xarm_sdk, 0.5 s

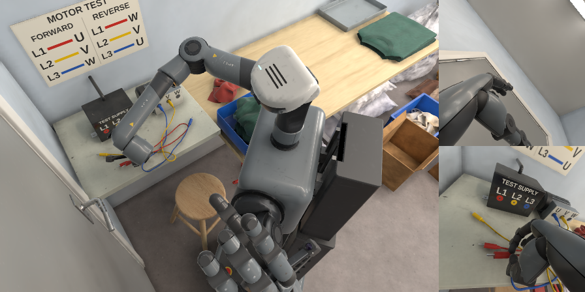R 548 -13 34, 16 14 -98, 47 -88 -5, 0, tips 16 38 107, 24 52 109, 6 45 63, -13 42 57. L 92 335 683, 72 -38 58, 36 -52 -78, 96, tips 17 13 122, 29 -106 123, 6 -107 125, -18 -107 121. Base. Camera 61 448 986, 18 -53 -83, -95 -31 -1
right.set_servo_cartesian([548.0, -13.3, 33.8, -177.3, -11.7, 27.7])
right.set_gripper_position(0)
right.move_thumb(16.1, 38.2, 107.1)
right.move_index(24.4, 52.2, 108.7)
right.move_middle(5.6, 45.1, 63.4)
right.move_ring(-13.5, 42.2, 57.0)
left.set_servo_cartesian([92.3, 334.5, 682.8, -53.1, -13.6, -127.7])
left.set_gripper_position(850)
left.move_thumb(16.9, 12.6, 122.0)
left.move_index(29.1, -106.0, 123.5)
left.move_middle(5.6, -106.9, 124.6)
left.move_ring(-18.0, -107.0, 121.0)
base.move(0.0, 0.0, 0.0)

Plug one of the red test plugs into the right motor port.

right.set_servo_cartesian([497.2, -85.6, 78.5, -164.8, -3.7, -3.1])
right.move_thumb(19.2, 47.8, 102.6)
right.move_index(23.5, 43.2, 102.7)
right.move_middle(5.6, 45.1, 63.3)
right.move_ring(-13.3, 41.5, 57.7)
left.set_servo_cartesian([92.5, 333.8, 682.8, -53.2, -13.5, -127.7])
left.move_thumb(16.8, 12.6, 122.0)
left.move_index(29.1, -105.9, 123.5)
